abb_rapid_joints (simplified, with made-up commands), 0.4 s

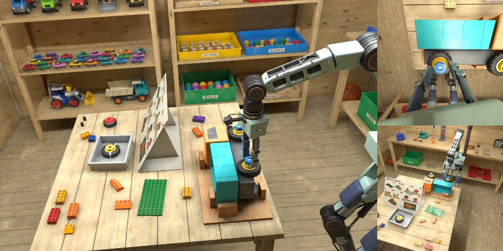R joints -17 36 -16 77 10 68 161, 598 68 205, 0 0 -100, 32 -95 0, 50. Torso joints 375. Base. Camera 776 1010 1015, 3 -82 -57, -100 0 -5
MoveAbsJ [-17.4,36.5,-16.5,77.4,10.4,67.8,161.4], v10, fine, tool0;
g_MoveTo 49.8;
Set_torso [374.7];
Set_base [0.0,0.0,0.0];

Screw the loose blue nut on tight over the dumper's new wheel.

MoveAbsJ [-17.4,36.0,-16.6,76.8,10.3,68.8,161.5], v10, fine, tool0;
g_MoveTo 62.8;
